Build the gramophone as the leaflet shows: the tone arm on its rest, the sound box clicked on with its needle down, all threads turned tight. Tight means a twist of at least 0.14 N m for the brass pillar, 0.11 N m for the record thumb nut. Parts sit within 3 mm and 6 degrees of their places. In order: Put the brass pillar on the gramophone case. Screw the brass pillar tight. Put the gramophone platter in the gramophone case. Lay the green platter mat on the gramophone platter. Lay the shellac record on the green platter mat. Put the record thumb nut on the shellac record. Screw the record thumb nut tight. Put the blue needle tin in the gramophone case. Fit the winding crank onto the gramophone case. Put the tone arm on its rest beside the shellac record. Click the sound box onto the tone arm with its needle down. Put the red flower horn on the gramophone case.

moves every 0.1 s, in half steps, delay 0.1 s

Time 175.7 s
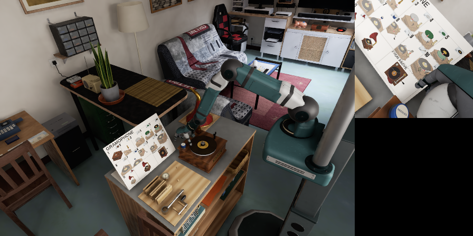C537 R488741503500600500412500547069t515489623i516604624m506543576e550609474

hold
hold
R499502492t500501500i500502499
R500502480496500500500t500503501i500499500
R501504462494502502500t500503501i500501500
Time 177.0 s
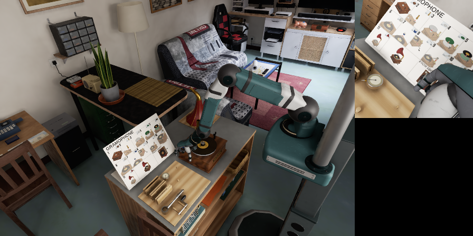C537 R488745471491598482415502553055t516499624i515594625m506543574e545609461

R497510412484504505500t500505500i500495500
R499512412484502503500i500496500
R499512412484502503500t500509500i500495500
R499512414484504503500t500504500i500495500
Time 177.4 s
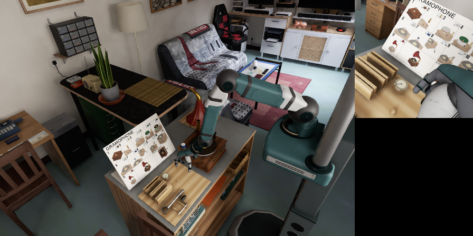C537 R487747453488595472417505555047t516504625i516589625m506543574e542611452

R497514418484504503500t500509500i500490500
R498520422484504503500t500502500i500497500
R498526430484506501500t500507500i500494500m500500497
R499530436482508501500t500507500i500495500m500500501
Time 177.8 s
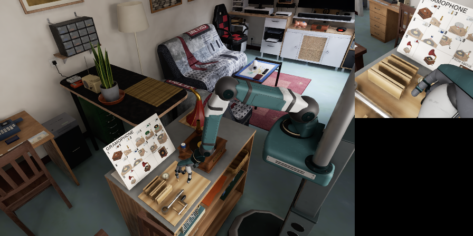C537 R486750436485591462418510557036t516511625i516581626m506543574e539614443

R499534442484510501500t500510500i500490500m500500501
R499536444484508501500t500508500i500495500
R501538444484508499500t500507500i500495500
R500536446484510499500t500503500i500495500
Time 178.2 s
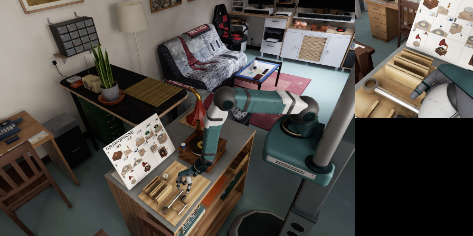C537 R486757424482586452422516560022t516521625i516573626m506543574e537621435

R500536448484510499500t499504500i499495500
R500532452486508501500t499504500i499494500
R501528458488506501500t500505500i500494500
R502520470490504499500t500502499i500497499
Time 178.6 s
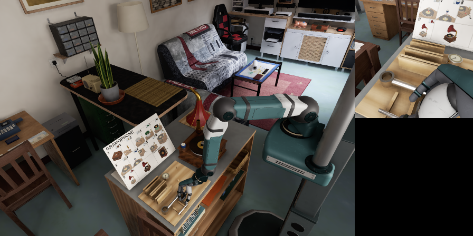C537 R486764413479580444426523563014t515526625i515567626m506543574e536630429

R500512480494504500500t501506499i501494499m500500499
R501506492t500500499i500499500m500501500
R500502498t500503499i500496499m500500499
R500500500500500500500t500506499i501494498m500500497
